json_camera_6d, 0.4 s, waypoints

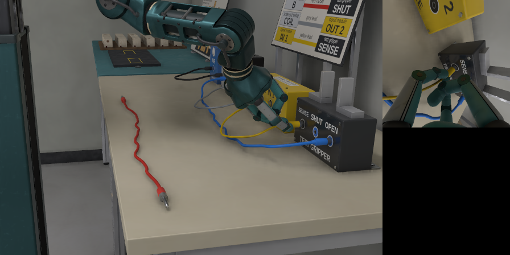R 200 -13 974, 71 63 32, 58 -28 -76, 11, tips 0 -4 146, -19 -11 99, -14 8 152. Base. Camera 1145, 1 -96 -29
{"arm": {"position": [0.200, -0.013, 0.974], "rotation": [0.389, -0.726, 0.567, 0.585, -0.281, -0.761], "gripper": 0.011, "thumb": [0.000, -0.004, 0.146], "index": [-0.019, -0.011, 0.099], "middle": [-0.014, 0.008, 0.152]}, "base": [0.000, 0.000, 0.000]}

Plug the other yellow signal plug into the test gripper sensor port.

{"arm": {"position": [0.217, -0.014, 0.975], "rotation": [0.381, -0.729, 0.569, 0.583, -0.288, -0.759], "gripper": 0.000, "thumb": [0.000, 0.002, 0.142], "index": [-0.018, -0.011, 0.099], "middle": [-0.003, 0.003, 0.147]}, "base": [0.000, 0.000, -0.001]}
